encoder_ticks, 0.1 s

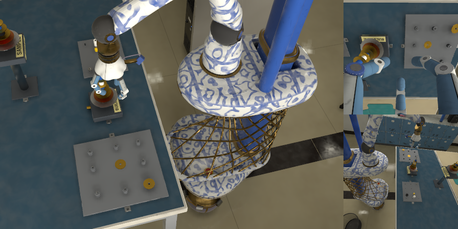R joints -42 19 -29 99 10 64 -51, 479 140 1045, 1 0 -100, 49 87 1, 47, tips 0 -31 146, 27 15 147, -27 16 146. Torso joints 532. Base. Camera 525 939 2028, -17 -55 -82, -97 25 3
1569,2260,1718,3173,2160,2780,1471,47,0,-31,146,27,15,147,-27,16,146,532,0,0,2048

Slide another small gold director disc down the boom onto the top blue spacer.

1523,2283,1748,3181,2167,2748,1541,47,0,-31,146,28,15,146,-27,16,146,532,0,0,2048
